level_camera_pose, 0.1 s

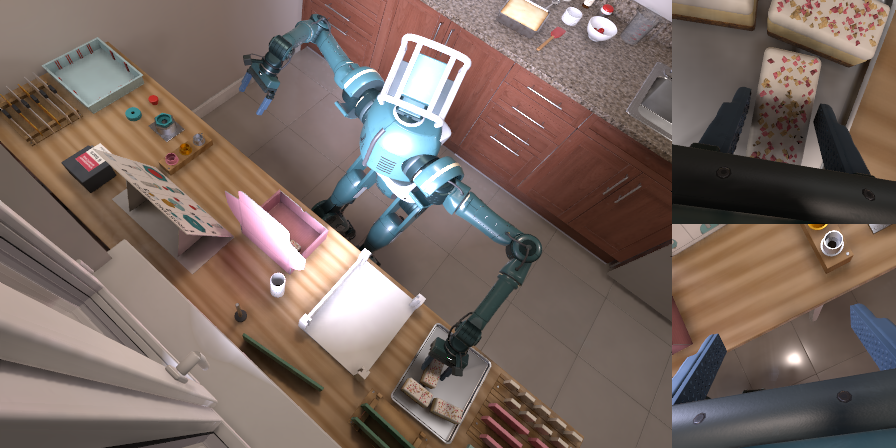R -146 1086 1003, -45 83 -32, -57 0 82, 110. L 502 1319 149, -22 88 -41, -88 0 48, 57. Base. Camera 1357, 12 89 44, 99 -14 0
R463771501455583468443500582110 L626830287478588459412500548057 B500500500

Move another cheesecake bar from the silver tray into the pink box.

L626830287477588459412500548054
